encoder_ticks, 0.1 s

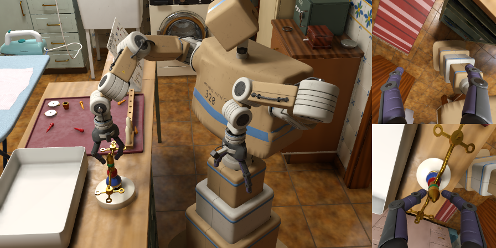R joints 116 -2 -132 59 -65 43 -17, 495 -149 983, -1 0 -100, -98 19 1, 31, tips 0 -24 146, 0 23 146. L joints 139 36 -111 140 -65 31 -76, 261 229 1040, 0 0 -100, 0 -100 0, 126, tips 0 75 146, 0 -74 147. Torso joints 500. Base. Camera 924 870 1894, -49 -65 -58, -79 61 -1
3364,2020,546,2717,1312,2534,1852,31,0,-24,146,0,23,146,3631,2455,787,3645,1305,2397,1187,126,0,75,146,0,-74,147,500,0,0,2048

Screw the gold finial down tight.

3371,2026,547,2731,1320,2530,1532,31,0,-24,146,0,24,146,3633,2455,788,3644,1305,2400,1187,126,0,75,146,0,-74,147,499,0,0,2048
